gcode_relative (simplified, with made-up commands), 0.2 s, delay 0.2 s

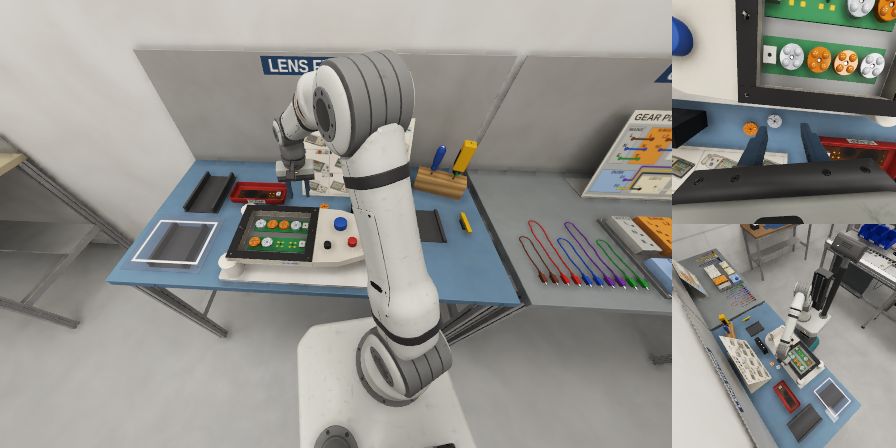R 568 183 117, 0 1 -100, 1 100 1, 44. Base. Head -8 51. Camera -1 139 641, 62 -9 -78, -14 -99 0

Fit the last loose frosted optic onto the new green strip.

G91 G1 X2.8 Y-1.8 Z-41.5 A-0.1 B-0.1 C-1.0 S44.1
